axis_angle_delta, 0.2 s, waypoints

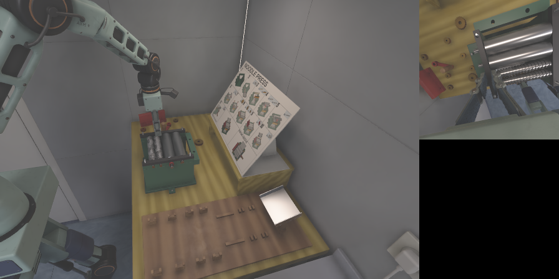R 424 348 164, 3 5 -100, 0 -100 -5, 13. Base. Camera 406 -412 700, 24 75 -62, 96 -27 4

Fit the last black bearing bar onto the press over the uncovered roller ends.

position: 0.0 0.0 -0.1; rotation: -0.96 -0.27 0.00 0.5; gripper: 2.4
base: 0.0 0.0 0.0
